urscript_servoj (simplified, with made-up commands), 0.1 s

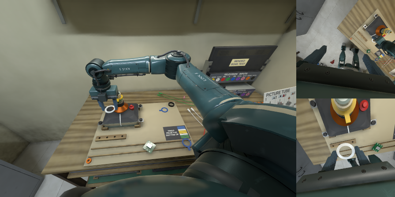R joints 97 25 -96 83 -84 87 87, 515 -94 227, 1 0 -100, -49 -87 -1, 54. L joints 146 11 -139 47 -31 108 -159, 500 182 564, 0 0 -100, 0 -100 0, 110. Torso joints 422. Base. Head -34 39. Camera 100 -49 582, 64 -44 -62, -57 -82 0
right: servoj([1.6870, 0.4285, -1.6832, 1.4544, -1.4649, 1.5113, 1.5256])
right: rq_move(131)
left: servoj([2.5426, 0.1888, -2.4246, 0.8238, -0.5380, 1.8882, -2.7665])
left: rq_move(0)
set_torso([0.422])
set_base([0.000, 0.000, 0.0000])
set_head([-0.6021, 0.6744])

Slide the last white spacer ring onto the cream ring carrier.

right: servoj([1.7301, 0.4248, -1.6577, 1.2954, -1.4318, 1.5812, 1.3743])
right: rq_move(135)
left: servoj([2.5418, 0.1876, -2.4245, 0.8221, -0.5380, 1.8892, -2.7669])
set_base([0.000, 0.000, -0.0001])
set_head([-0.6008, 0.6743])
